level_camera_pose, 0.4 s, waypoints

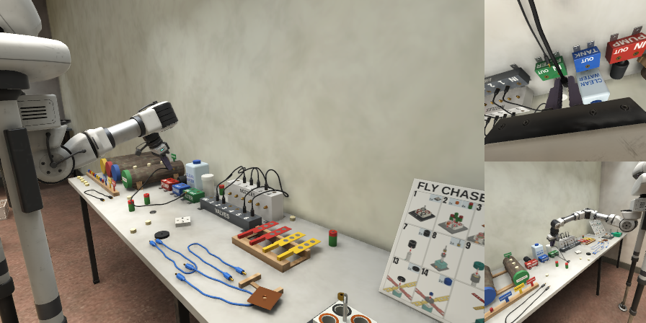R -362 335 1441, 34 91 24, -57 -1 82, 13. Base. Camera 504, -1 22 98, 100 4 0
R409584610534591524443499582013 B500500500

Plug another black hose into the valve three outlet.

R412571605519598505478500598000
